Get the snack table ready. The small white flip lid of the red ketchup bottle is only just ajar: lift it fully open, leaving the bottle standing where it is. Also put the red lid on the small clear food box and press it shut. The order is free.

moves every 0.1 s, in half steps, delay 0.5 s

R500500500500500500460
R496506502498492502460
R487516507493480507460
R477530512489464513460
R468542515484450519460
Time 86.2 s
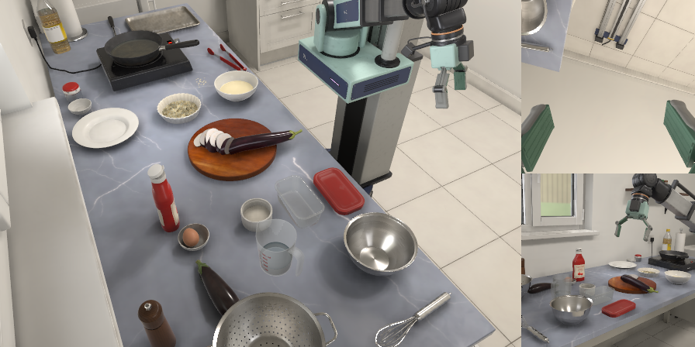C545 R606639446526592471565505575096e588598484

R460554518480436522500
R454562522475426526500
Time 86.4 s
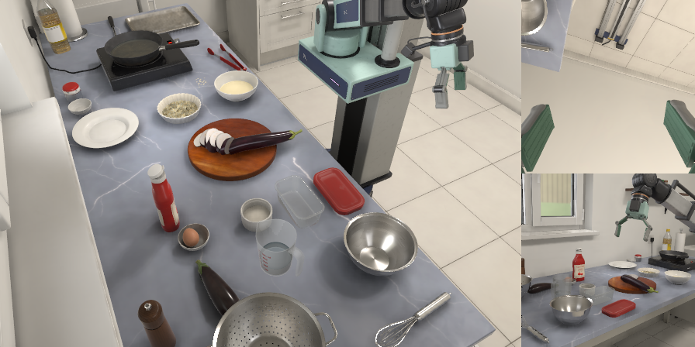C545 R605639446526592471565505576093e587598485

R450566523475420528500
R449566525475418530500
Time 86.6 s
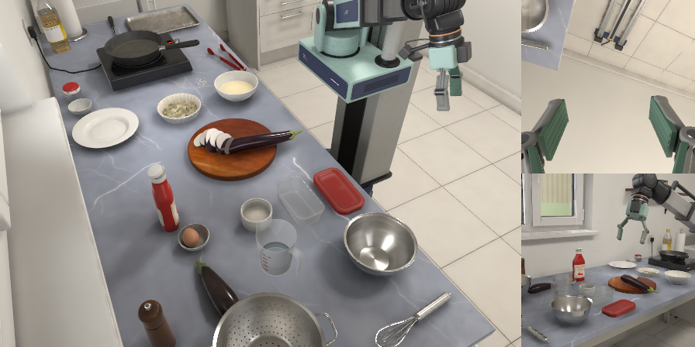C545 R604641447526592471557510581053e586600486

R448566523475418532500
R450566523475418532500
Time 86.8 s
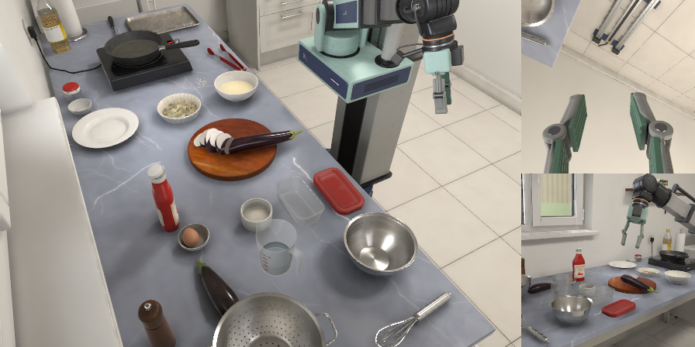C545 R601646448525592470541518589036e584604488

R448566523475420532500
R449568525477418532500
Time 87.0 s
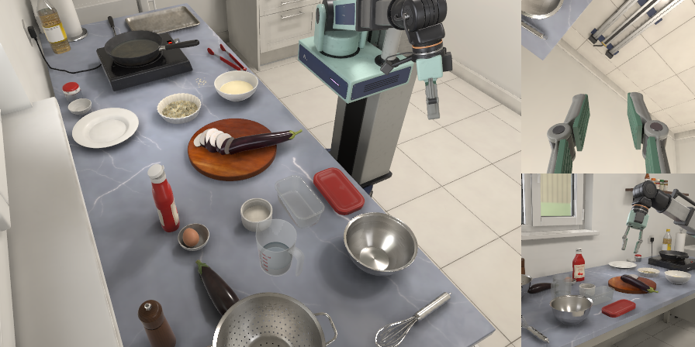C545 R595653451525592469511529595036e580609491

R449568525477418534500
R449566525477418534500
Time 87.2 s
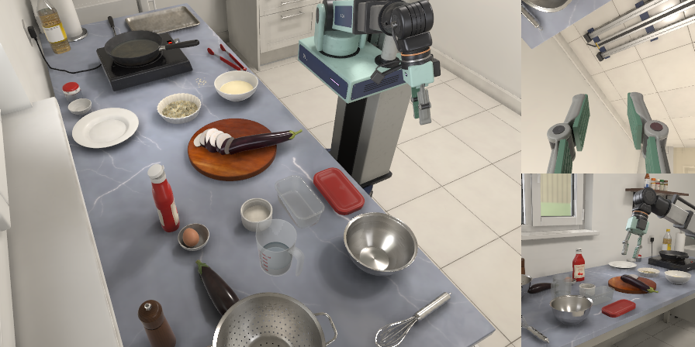C545 R592657452524592468491535593036e577614494

R450566523477420534500
R448566523477420534500
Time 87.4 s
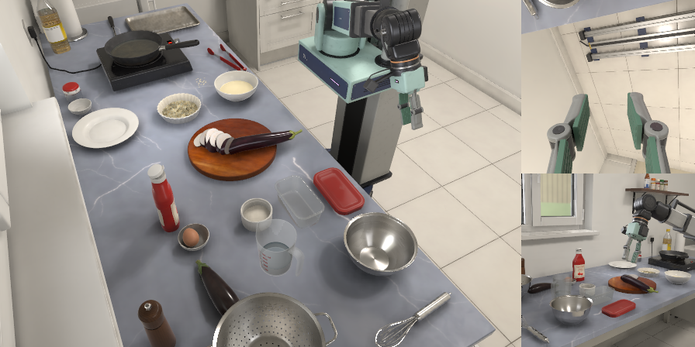C545 R587663454524591467465540585036e573620497

R450568523477418534500
R449566525476418536500
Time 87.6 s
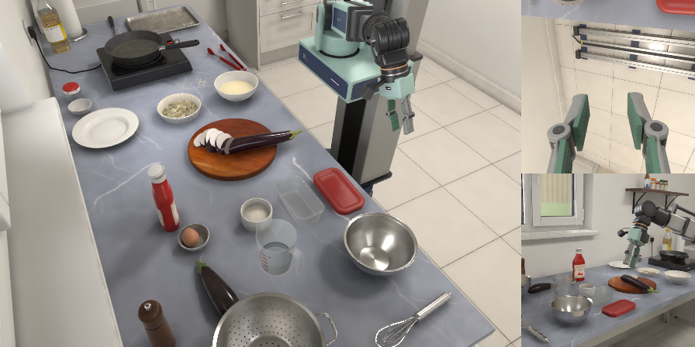C545 R583669457523591466442541570036e570625499

R449566525476418536500
R449566525478420536500
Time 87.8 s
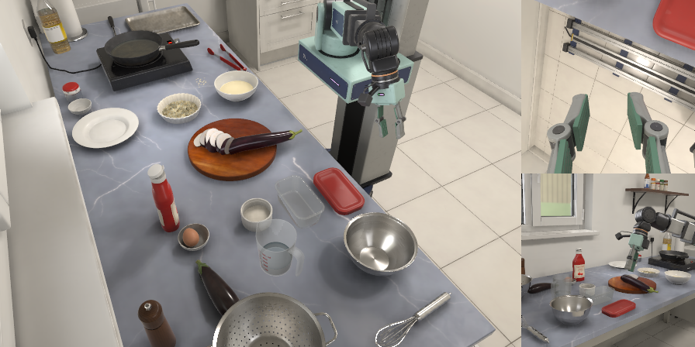C545 R577677459522591465419537545036e566630502

R454576520481426534500
R461590510483434531500
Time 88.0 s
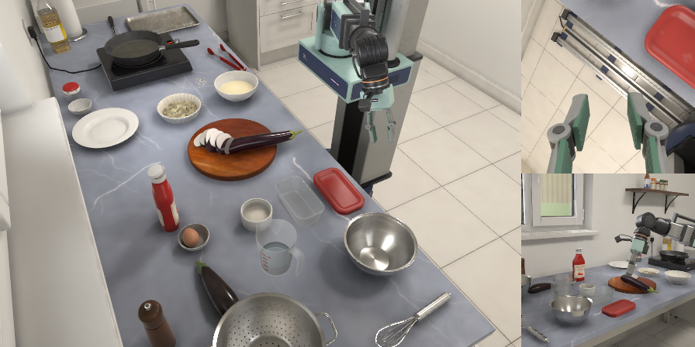C545 R574681461522591464410533528036e563635505

R476600502488450523500
R489598491492468515500
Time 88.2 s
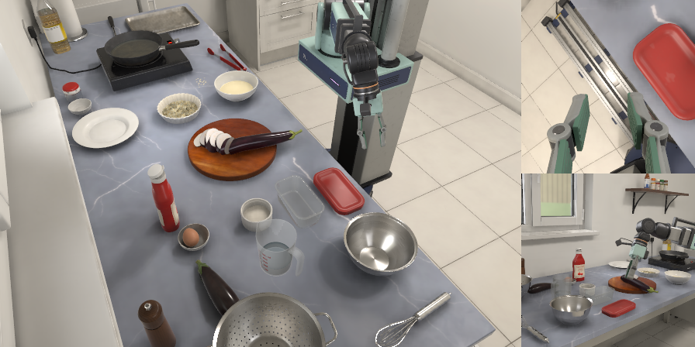C545 R569687463521590463403524502036e560640508

R499584488
R503568486498494504500
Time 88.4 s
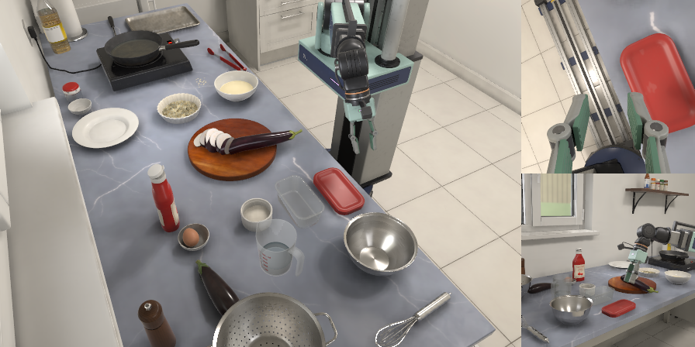C545 R564695465520590462404510473036e557645511

R505548490
R505532492
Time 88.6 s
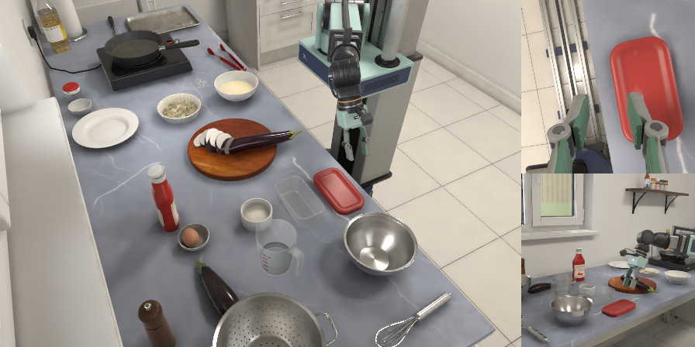C545 R562704465520590462409503459036e555653512

R502518496
hold
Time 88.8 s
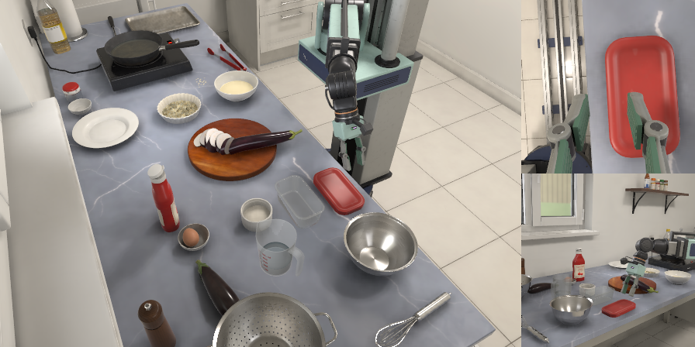C545 R562712464520590462411501455036e554659511

hold
R500500500
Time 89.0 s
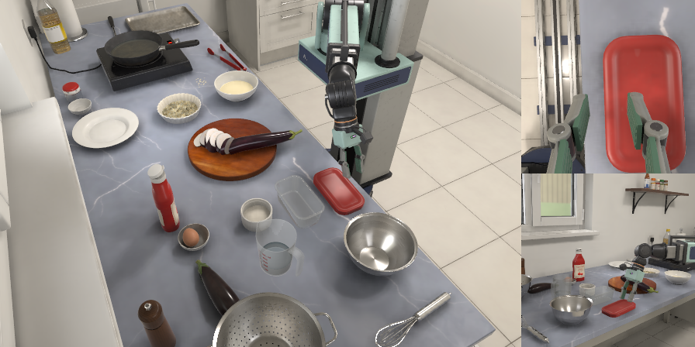C545 R563716463520590461411500454036e555663510

hold
hold
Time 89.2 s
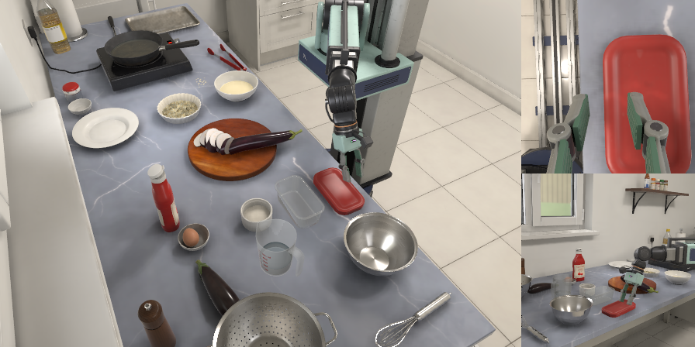C545 R563717463520590461411500454036e555665509

R500502500
R500506500
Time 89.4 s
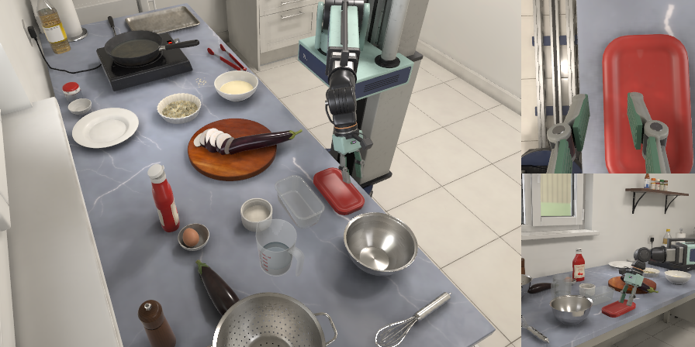C545 R563718462520590461411500455036e555665509

R500510500
R500512500
R500512500
R500510500
R500510500
R500510500
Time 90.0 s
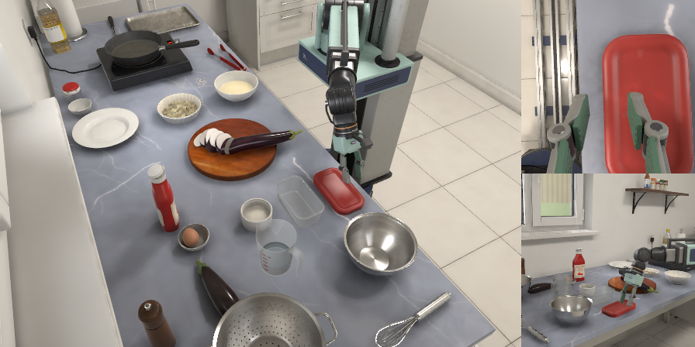C545 R563718462520590461411500455036e555666509

R500510500
R500508500
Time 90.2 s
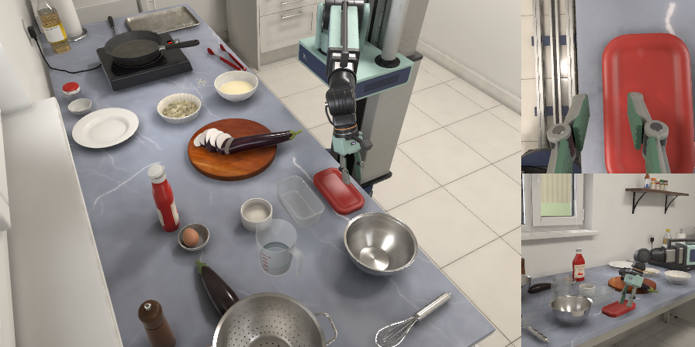C545 R563719462520590461411500455036e555667509

R500508500
R500508500
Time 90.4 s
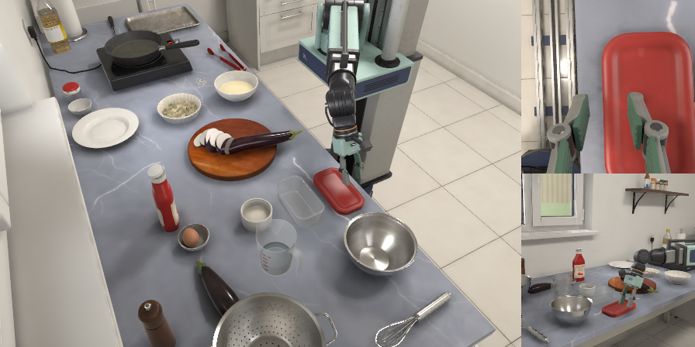C545 R563720462520590461411500455036e555667509

R500508500
R500508500
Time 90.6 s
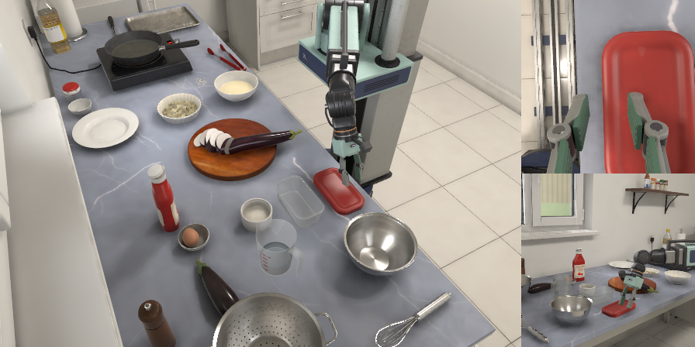C545 R563721462520590461411500455036e555668509

R500508500
R500508500
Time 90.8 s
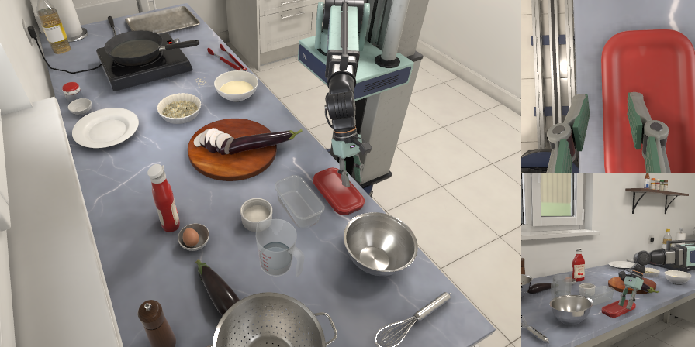C545 R563722462520590461411500455036e555669509

R500508502
R500508502
